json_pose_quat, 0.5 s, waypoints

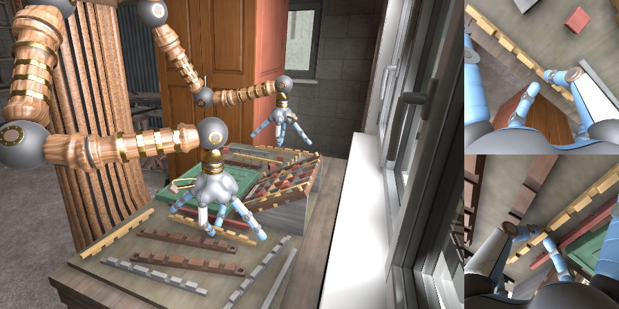R 577 -290 38, 0 0 -100, 12 99 0, 16, tips 0 -18 179, 146 0 157, 0 18 178, -145 0 158. L 638 414 65, 0 0 -100, -6 -100 0, 16, tips 0 18 179, 144 0 160, 0 -18 178, -146 0 157. Base. Camera 845 -893 531, -31 87 -38, 94 33 -1
{"right": {"position": [0.577, -0.290, 0.038], "rotation": [0.001, -0.062, -0.998, 0.001], "gripper": 0.016, "thumb": [0.000, -0.018, 0.179], "index": [0.146, 0.000, 0.157], "middle": [0.000, 0.018, 0.178], "ring": [-0.145, 0.000, 0.158]}, "left": {"position": [0.638, 0.414, 0.065], "rotation": [0.000, 1.000, -0.029, 0.001], "gripper": 0.016, "thumb": [0.000, 0.018, 0.179], "index": [0.144, 0.000, 0.160], "middle": [0.000, -0.018, 0.178], "ring": [-0.146, 0.000, 0.157]}, "base": [0.000, 0.000, 0.000]}

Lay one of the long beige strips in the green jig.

{"right": {"position": [0.579, -0.290, 0.038], "rotation": [0.002, -0.055, -0.998, 0.002], "gripper": 0.006, "thumb": [0.000, -0.012, 0.179], "middle": [0.000, 0.014, 0.179]}, "left": {"rotation": [0.004, 1.000, -0.029, 0.005], "index": [0.147, 0.000, 0.157], "ring": [-0.147, 0.000, 0.156]}}
